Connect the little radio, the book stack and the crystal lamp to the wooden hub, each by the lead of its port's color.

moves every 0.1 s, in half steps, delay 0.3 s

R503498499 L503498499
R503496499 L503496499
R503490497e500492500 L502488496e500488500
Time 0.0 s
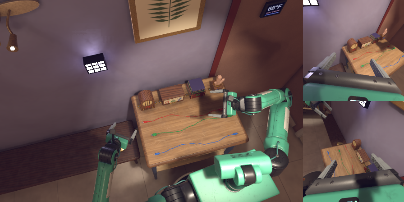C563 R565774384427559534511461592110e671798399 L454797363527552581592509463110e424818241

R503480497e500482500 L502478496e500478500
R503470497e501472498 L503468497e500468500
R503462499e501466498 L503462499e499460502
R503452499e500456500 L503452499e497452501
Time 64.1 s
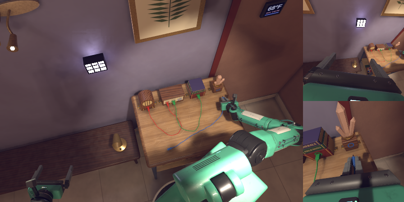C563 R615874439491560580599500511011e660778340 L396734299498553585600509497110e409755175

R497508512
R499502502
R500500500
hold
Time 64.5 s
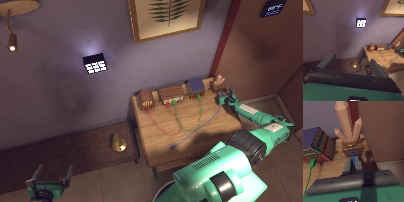C563 R612880452481561577597500523011e652784347 L396734299498553585600509497110e409755175

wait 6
R501496498
hold
hold
hold
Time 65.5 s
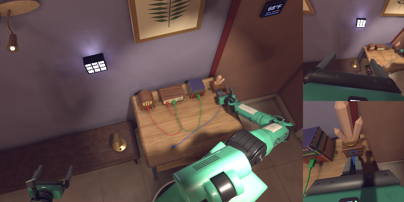C563 R611880453482561577597500523011e651785348 L396734299498553585600509497110e409755175

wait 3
R500500500
R501500503
R501502507
R502500510
R500500509
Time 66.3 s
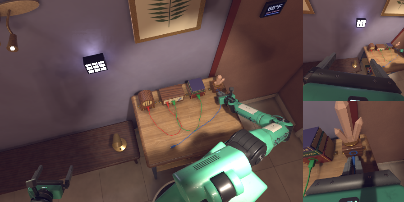C563 R611880453482561577597500523011e651785348 L396734299498553585600509497110e409755174

R499498508
R499498508
R500498511
R499498513
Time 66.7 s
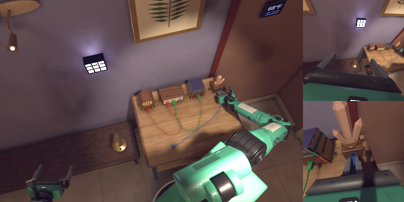C563 R611881455482561577597500523011e650785349 L396734299498553585600509497110e409755174

R498498514
R499498517
R497498521
R496498523
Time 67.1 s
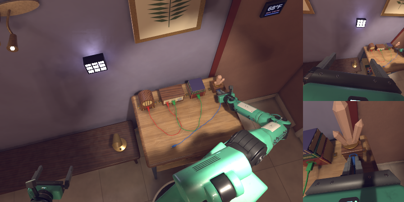C563 R611881456482561577597500523011e649785350 L396734299498552585600509497110e409755175

R497498525
R497498521
R497498521
hold
